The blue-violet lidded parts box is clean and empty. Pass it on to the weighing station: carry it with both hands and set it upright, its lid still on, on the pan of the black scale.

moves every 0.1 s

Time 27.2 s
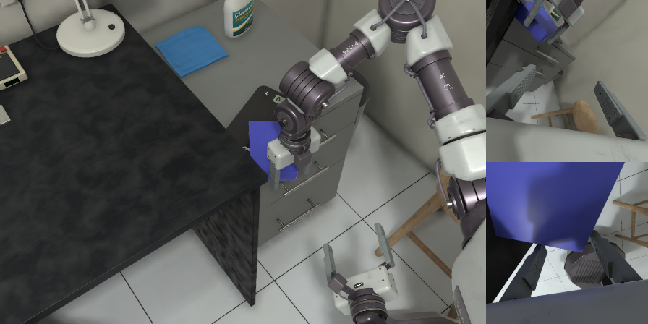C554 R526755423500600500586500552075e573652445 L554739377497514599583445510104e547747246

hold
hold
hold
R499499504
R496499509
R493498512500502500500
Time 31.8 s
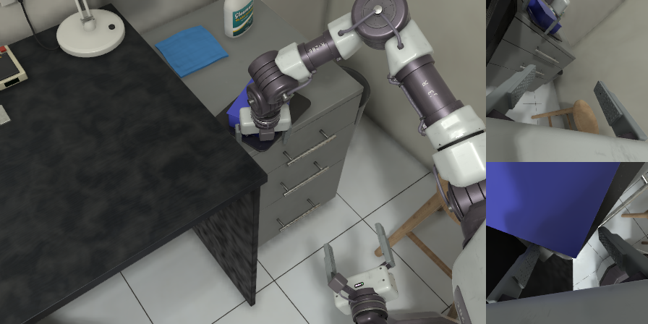C554 R510758454498597523599500512104e562653441 L554739377497514599583445510104e547747246

R492498519501505500500
R493498519501505501500
R494498517501504501500
R496499514501503500500
R498499507
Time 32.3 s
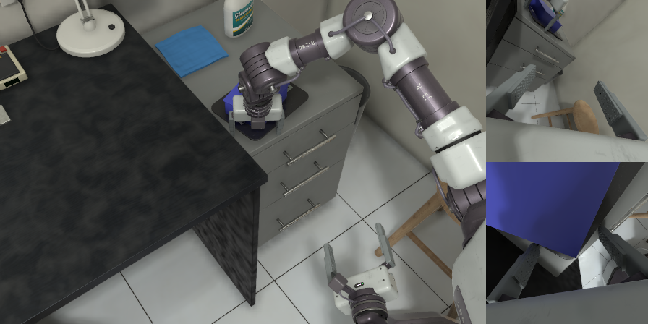C554 R506758462499597524600500504104e559654440 L554739377497514599583445510104e547747246

hold
hold
R503493491
R507486482
R512476476
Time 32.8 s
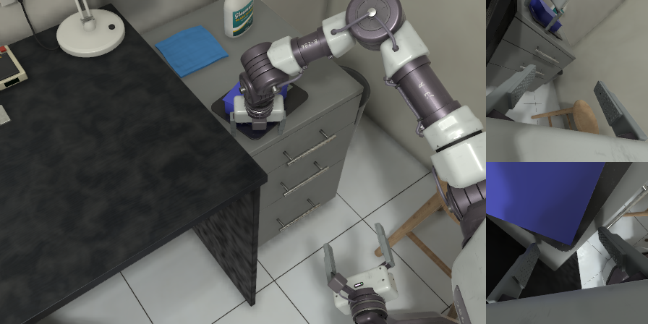C554 R508754458499597524600500504104e559652439 L554739377497514599583445510104e547747246

R517470476
R520467477
R521466477
R521466477e519477496
R520467477e517474492
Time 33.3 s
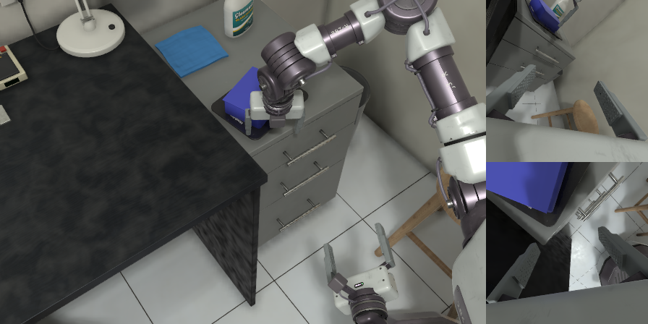C554 R517738447499597524600500504104e570642440 L554739377497514599583445510104e547747246

R519471479e514474490
R516475482e512474487
R510484489e506482489
R505494495e501492494
hold
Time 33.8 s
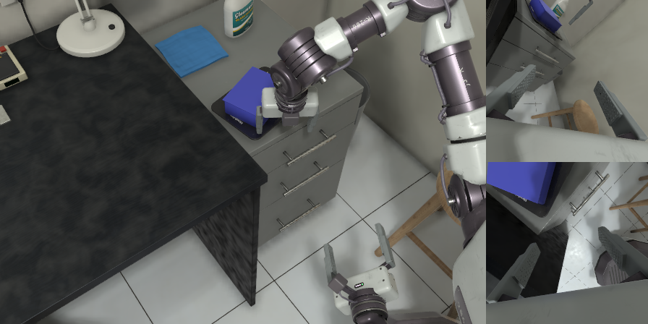C554 R522730441499597524600500504104e576632435 L554739377497514599583445510104e547747246

hold
hold
hold
hold
hold
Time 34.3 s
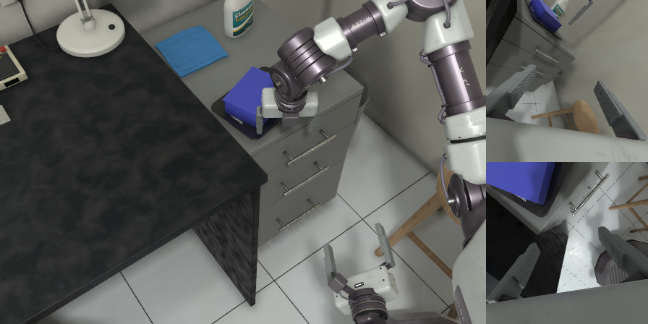C554 R522730441499597524600500504104e575632435 L554739377497514599583445510104e547747246

hold
hold
hold
hold
hold
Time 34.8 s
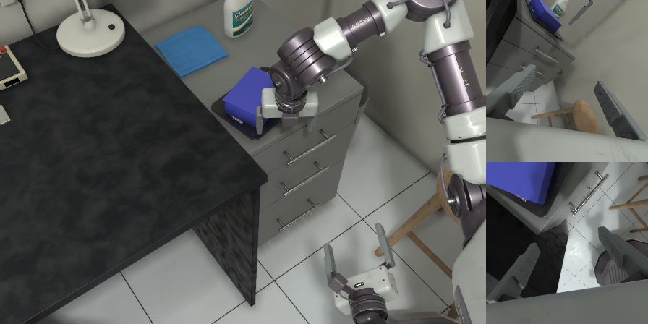C554 R522730441499597524600500504104e575632435 L554739377497514599583445510104e547747246

done
